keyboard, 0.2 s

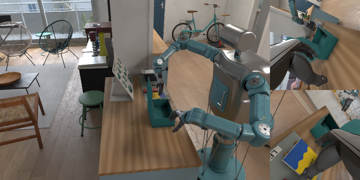R 176 810 1386, -14 99 -2, 13 0 -99, 96, tips 15 -10 124, 21 103 125, 4 104 125. L 198 732 868, -45 88 16, 1 18 -98, 62, tips 15 -8 124, 21 -85 125, 4 -86 125. Base. Camera 1737, -1 50 86, 100 2 0

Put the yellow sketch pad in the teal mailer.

R> f16 s1 e1
